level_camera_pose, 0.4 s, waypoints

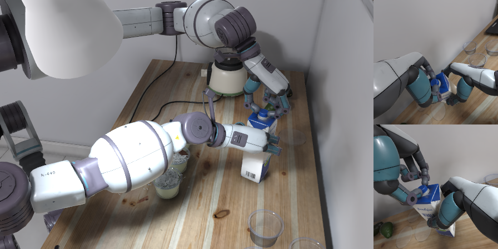R 209 665 830, 43 58 69, 85 0 -53, 61, tips 22 16 154, 30 97 155, 6 98 155. L 214 586 836, -1 100 2, -88 -1 48, 11, tips 24 -35 133, 26 -77 135, 9 -56 78. Camera 815, 0 60 80, 100 0 0
R552666458543558569585500447061t500500500i500500500m500500500 L554647459499600502412499548011t500500500i500500500m500500500

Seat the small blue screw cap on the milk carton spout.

R552666457543558569585500447047t500514499i500491499m500495499 L554647459500600501462499592000t500493498i501508497
